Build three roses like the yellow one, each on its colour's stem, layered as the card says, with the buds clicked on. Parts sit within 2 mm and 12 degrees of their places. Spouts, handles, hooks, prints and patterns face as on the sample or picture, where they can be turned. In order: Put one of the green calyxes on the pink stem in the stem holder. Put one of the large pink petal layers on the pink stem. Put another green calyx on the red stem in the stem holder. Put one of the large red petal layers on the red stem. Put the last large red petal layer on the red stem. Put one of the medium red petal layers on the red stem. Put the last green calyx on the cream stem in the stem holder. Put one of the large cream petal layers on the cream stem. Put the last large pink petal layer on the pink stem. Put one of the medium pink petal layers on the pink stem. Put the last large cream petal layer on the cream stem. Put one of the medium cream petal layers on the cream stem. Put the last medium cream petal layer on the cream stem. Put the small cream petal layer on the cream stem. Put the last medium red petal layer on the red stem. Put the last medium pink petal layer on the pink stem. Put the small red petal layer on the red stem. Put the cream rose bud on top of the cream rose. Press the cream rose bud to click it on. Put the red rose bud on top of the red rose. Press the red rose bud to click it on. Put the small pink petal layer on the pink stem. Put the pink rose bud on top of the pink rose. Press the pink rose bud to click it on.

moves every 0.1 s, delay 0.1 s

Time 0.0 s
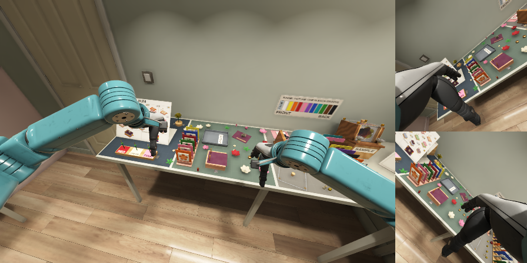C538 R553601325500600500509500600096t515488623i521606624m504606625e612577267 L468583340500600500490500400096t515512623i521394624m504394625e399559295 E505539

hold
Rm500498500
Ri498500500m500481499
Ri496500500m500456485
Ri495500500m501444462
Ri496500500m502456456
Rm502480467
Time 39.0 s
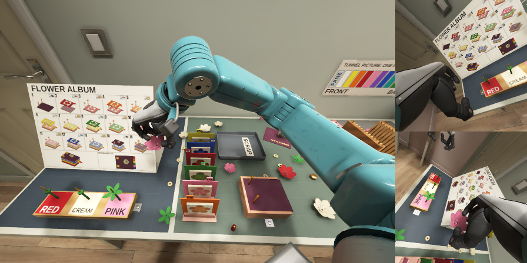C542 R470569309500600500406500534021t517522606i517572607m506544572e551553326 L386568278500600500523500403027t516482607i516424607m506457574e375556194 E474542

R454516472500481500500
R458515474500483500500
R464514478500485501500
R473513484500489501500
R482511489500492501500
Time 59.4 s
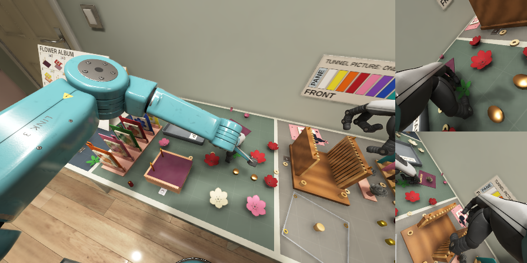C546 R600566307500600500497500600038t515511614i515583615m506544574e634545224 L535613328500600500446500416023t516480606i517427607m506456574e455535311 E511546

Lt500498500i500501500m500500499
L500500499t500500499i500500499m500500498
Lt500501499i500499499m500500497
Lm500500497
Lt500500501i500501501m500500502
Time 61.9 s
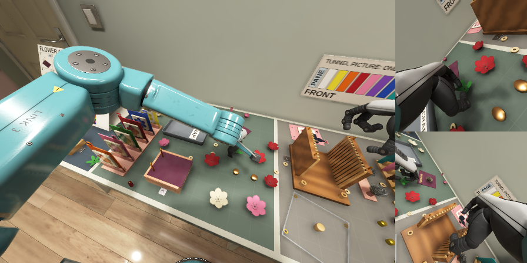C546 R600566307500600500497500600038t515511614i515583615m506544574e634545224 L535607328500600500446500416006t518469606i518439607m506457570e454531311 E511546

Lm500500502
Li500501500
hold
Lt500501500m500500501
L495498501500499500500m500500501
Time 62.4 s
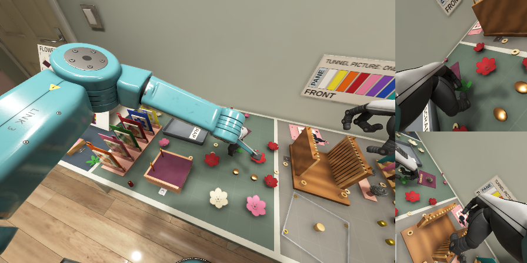C546 R600566307500600500497500600038t515511614i515583615m506544574e634545224 L535605328500600500446500416005t518469606i518439607m506457571e453530311 E511546

L487493502500497500500
L475486504500495501500m500500501e480485500
L462479505500492501500e469479499
L454475506501491501500e461478497
L451474506501490501500e459479494
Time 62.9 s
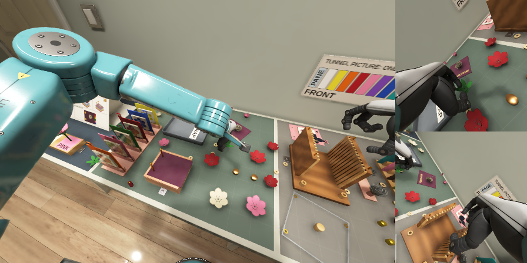C546 R600566307500600500497500600038t515511614i515583615m506544574e634545224 L520597330499600500456500410006t518470606i518440607m506457572e440523311 E511546

L451474506500490501500
L451475506500490501500
L451476506500490502500
L451475507500490502500e461486483
L451475506500490502500e462487481
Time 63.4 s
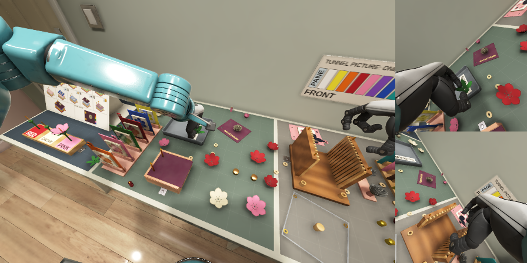C546 R600567307500600500497500600038t515511614i515583615m506544574e634545224 L497585333498600501471500404006t518470606i518440607m506457572e422516306 E511546

L451475506500489501500e462491479
L451476507500489501500e462493477
L451476507500490502500
L451476506500490502500
L450478506499490502500
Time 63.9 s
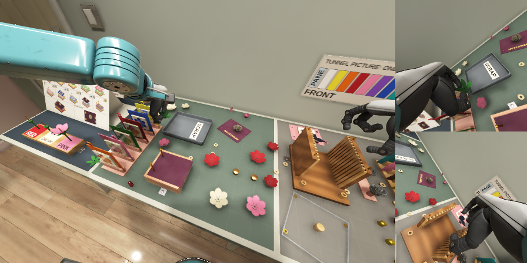C546 R600566307500600500497500600038t515511614i515583615m506544574e634545224 L470572336496600501490500401006t518470606i518440607m506457572e401512295 E511546

L449482507499489501500
L448489508500489501500e472509475
L446495508500489502500e474511475
L446498507500489502500e476515476
L445500507500488502500i500498500e479518478
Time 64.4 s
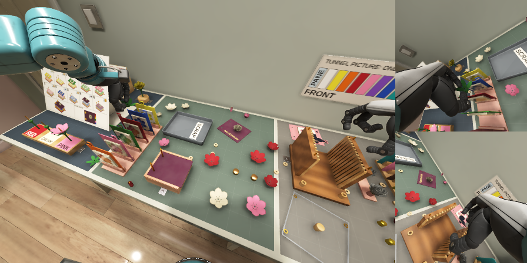C546 R600566307500600500497500600038t515511614i515583615m506544574e634545224 L442565340494600499510499400006t518470606i518440607m506457572e384516281 E511546

L445500507500488502500e481519479
L445502507500489502500e484519480
L446503507500489501500t500499500e487516481
L446505508500489501500i500501500
L446506508500489502500t500498500m500500498
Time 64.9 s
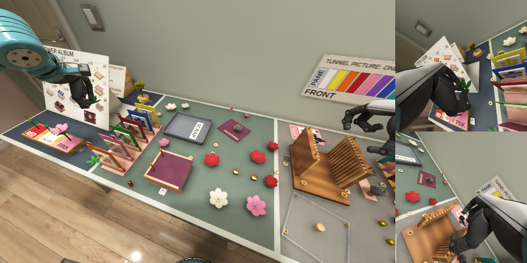C546 R600566307500600500497500600038t515511614i515583615m506544574e634545224 L413566344493600497530500405007t518469606i518438607m506457573e374526269 E511546

L446508507500488502500
L446508507500488502500t500499500i500503500
L446508507499489502500i500502500
L446509507499489501500
L447509508500489501500m500500501
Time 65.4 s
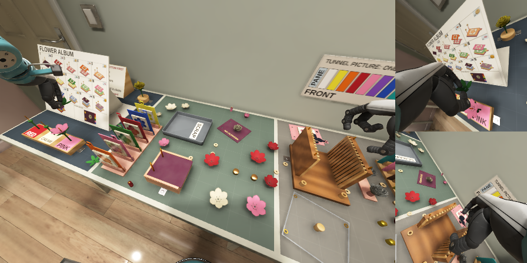C546 R600566307500600500497500600038t515511614i515583615m506544574e634545224 L384570347491599494549499413005t518468606i518440608m506457571e371533263 E511546

L447509507500489502500t500501500
L446509507500489502500
L446510507500489501500
L447511508500489501500m500500501
L447510508500489502500
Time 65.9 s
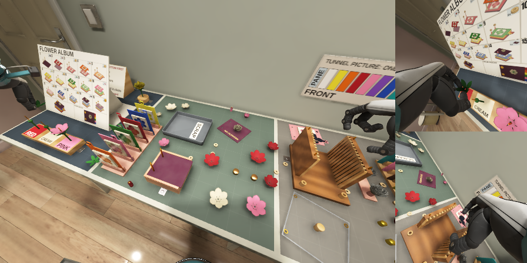C546 R600566307500600500497500600038t515511614i515583615m506544574e634545224 L355575351492599491566499425006t518469606i518440608m506457571e371535263 E511546

L451510507500490502500
L459510506500491501500
L469509505500493501500e508494517
L479508504500496501500m500499501
L488506503501498501500
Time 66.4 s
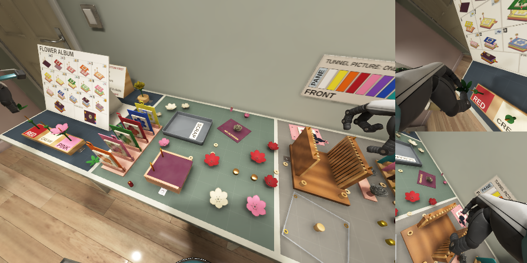C546 R600566307500600500497500600038t515511614i515583615m506544574e634545224 L333581354492599489577499436006t518469606i518440608m507457572e375532272 E511546

hold
hold
hold
L500500500
hold
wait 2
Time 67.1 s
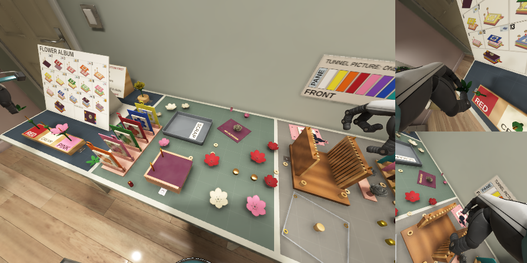C546 R600566307500600500497500600038t515511614i515583615m506544574e634545224 L331582354491599490578500437006t518469606i518440608m507456573e376532274 E511546

L500507500503500497500
L501514499506500495500
L500516499508500494500
L499514499508500494500
L498510499
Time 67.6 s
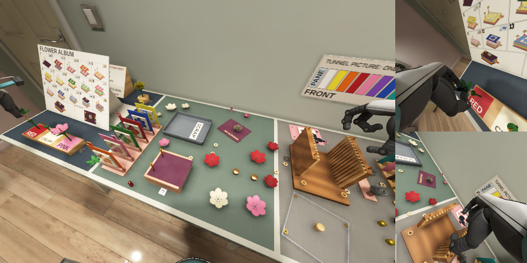C546 R600566307500600500497500600038t515511614i515583615m506544574e634545224 L332587355498600499578500437006t518469607i518440608m507456573e374534271 E511546

L498506500
L499505500
L500505500500500499500
L500506500t500499500
L500507500
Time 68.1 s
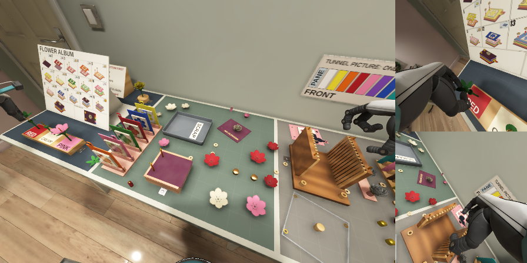C546 R600566307500600500497500600038t515511614i515583615m506544574e634545224 L331591354501600501578500437006t518469607i518440608m507456573e373536269 E511546

L500508500
L500507500
L500507500
L500507500
L500505500
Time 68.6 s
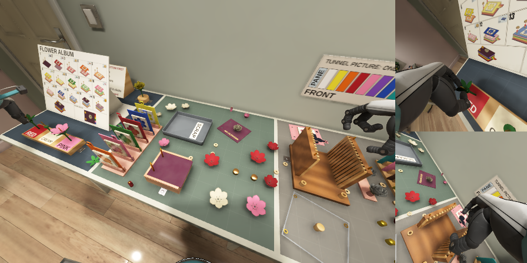C546 R600566307500600500497500600038t515511614i515583615m506544574e634545224 L331595354501600501578500437005t518469607i518440608m507456573e374537270 E511546

hold
hold
hold
hold
hold
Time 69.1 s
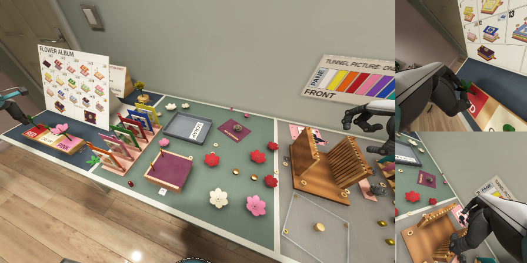C546 R600566307500600500497500600038t515511614i515583615m506544574e634545224 L331595355501600501578500437005t518469607i518440608m507456573e374537270 E511546

hold
Lt500501500i500499500
Lt500502500i500498500
Lt500504501i500497500
Lt500504500i500496500
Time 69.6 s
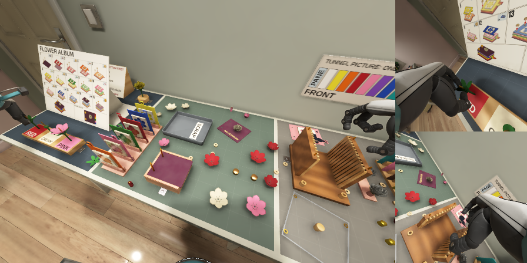C546 R600566307500600500497500600038t515511614i515583615m506544574e634545224 L331595354501600501578500437007t518470607i518438608m507456573e374537270 E511546

Lt499508501i499491500
Lt497512500i498487500m500500501
Lt498513503i498486502
Lt499508501
Lt500504501i499495501
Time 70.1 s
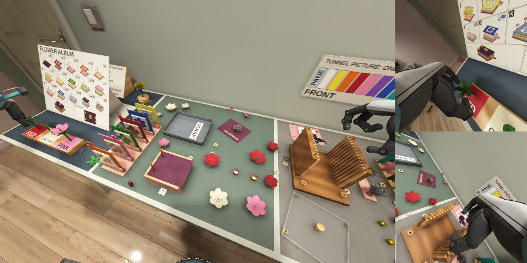C546 R600566307500600500497500600038t515511614i515583615m506544574e634545224 L331595354501600501578500437029t516484609i516423609m507456574e374537270 E511546

hold
hold
hold
hold
L500499500
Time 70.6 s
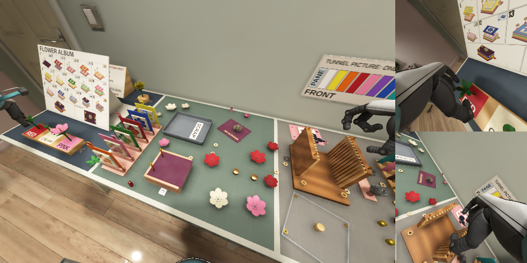C546 R600566307500600500497500600038t515511614i515583615m506544574e634545224 L331595354501600501578500437033t516486609i515420609m507456574e374537270 E511546

L500497500
L500496500
L500494500
L500492500
L500490500
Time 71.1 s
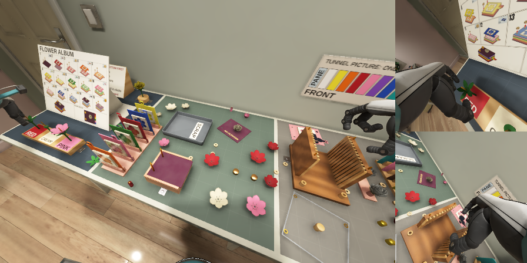C546 R600566307500600500497500600038t515511614i515583615m506544574e634545224 L331593355501600501578500437033t516486609i515420609m507456574e373536270 E511546

L500488500
L504486499
L511483498500502501500
L525482496500505500500
L540481495500508500500
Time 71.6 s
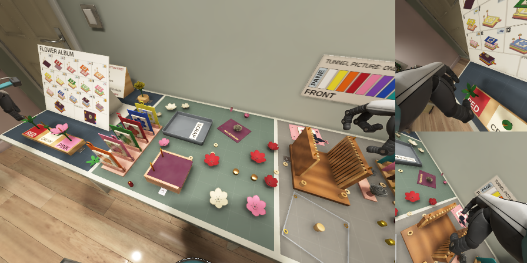C546 R600566307500600500497500600038t515511614i515583615m506544574e634545224 L335586354500600501577500436033t516486609i515420609m507456574e372536268 E511546

L551483493500510500500
L555485492500511500500
L556488492499511499500
L556489492499511499500
L557489492499512499500
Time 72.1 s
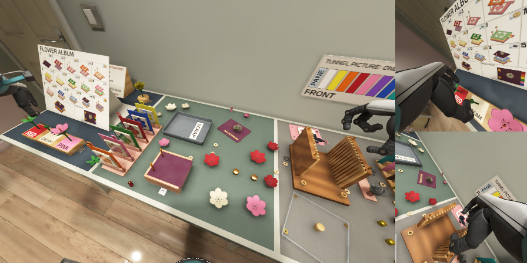C546 R600566307500600500497500600038t515511614i515583615m506544574e634545224 L362577350500600501564501423033t516486609i515420609m507456574e369538258 E511546

L557489492499512499500
L557490492499512500500
L557490492500511500500
L557491492500511499500
L556491493499511499500
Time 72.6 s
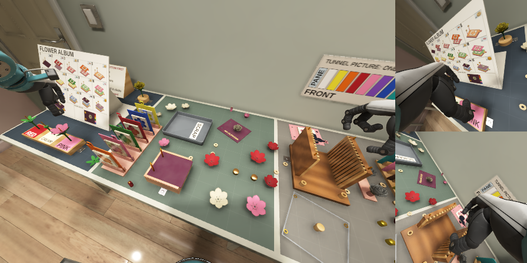C546 R600566307500600500497500600038t515511614i515583615m506544574e634545224 L392572346500600501546501411033t516486609i515420609m507456574e369537259 E511546

Re500500501 L556490493499511499500e507486516
L557491492499512499500e508483518
L556491492500512500500e511482520
L556494492499511500500e512483523
L556495492500511499500e516481524
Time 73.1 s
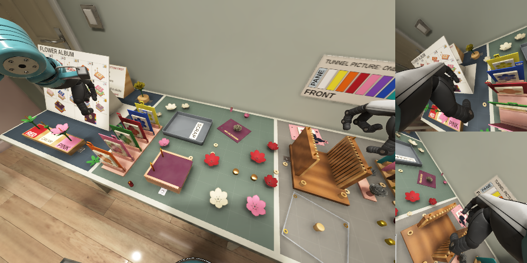C546 R600566307500600500497500600038t515511614i515583615m506544574e634545224 L422567341500600501527501404033t516486609i515420609m507456574e373530268 E511546

L557497492500512499500
L557498492500512500500
L557501492499511500500
L557502492500511499500e528482528
L556505492500511499500e531482527
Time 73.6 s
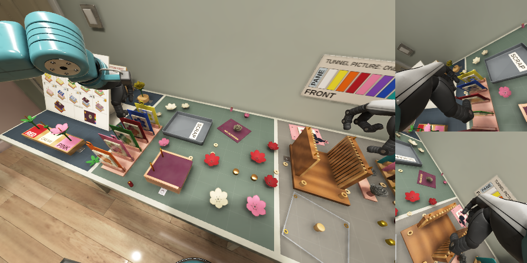C546 R600566307500600500497500600038t515511614i515583615m506544574e634545224 L455566337500600500504500400033t516486609i515420609m507456574e387518285 E511546

L555509492500512500500
L555514492500511500500
L555516493500511499500
L554516492500511499500e540497524
L554516492500511499500e542499522
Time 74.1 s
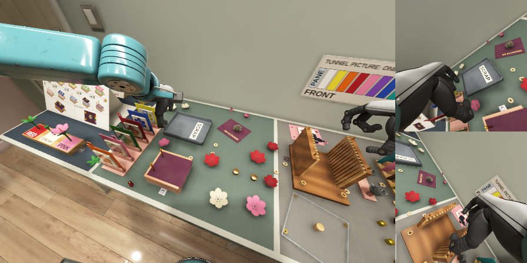C546 R600567307500600500497501600038t515511614i515583615m506544574e634545224 L482573333500600500486500401033t516486609i515420609m507456574e403515297 E511546

L554517492500511500500e544503521
L554518493500511500500e545505517
L554518493500511499500e545508515
L553519492500511499500e546511512
L553518492501511499500e546512509
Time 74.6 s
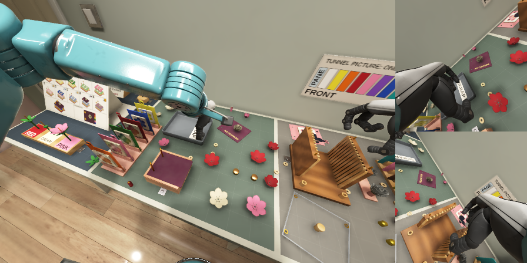C546 R600566306500600500497500600038t515511614i515583615m506544574e634545224 L510581328500600499466499406033t516486609i515420609m507456574e427516307 E511546

L553518492501511500500e546513506
L553519493500510500500e547516503
L554519493500510499500e546515499
L553519492500511499500e546516496
L548519493501510500500
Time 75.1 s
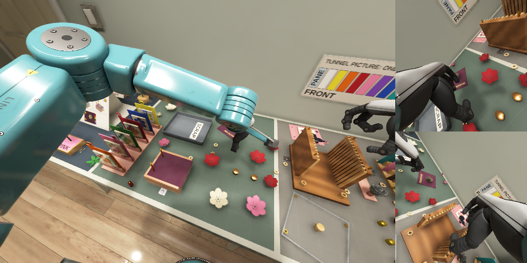C546 R600566307500600500497500600038t515511614i515583615m506544574e634545224 L539592324500600499449499414033t516486609i515420609m507456574e453523310 E511546

L540519495501508500500e532526495
L529516497500506499500e520531497
L518515498500504499500e510530499
L509511500e505520499
Le502509500
